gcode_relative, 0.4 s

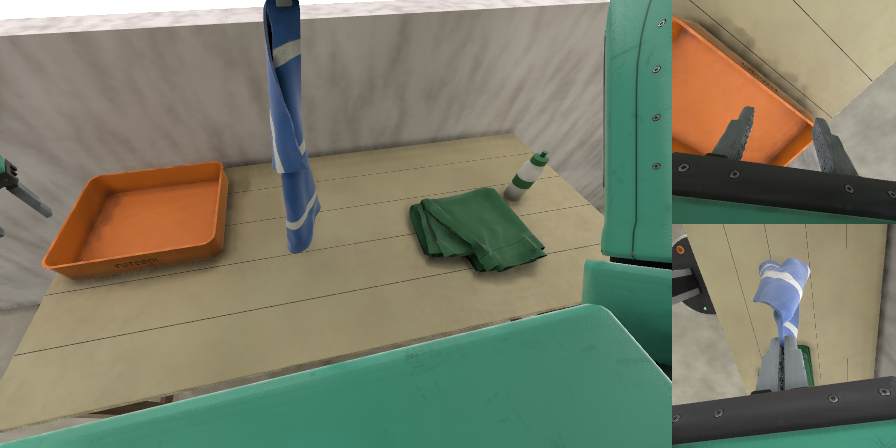R 584 -38 577, 0 0 -100, 100 -1 0, 3. L 527 479 300, 0 0 -100, -48 87 0, 60. Base. Head -12 52. Camera 129 -13 657, 60 -13 -79, -21 -98 0

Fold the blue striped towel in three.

T1 G91 G1 X0.0 Y0.0 Z0.0 A0.0 B0.0 C0.0 S0.8
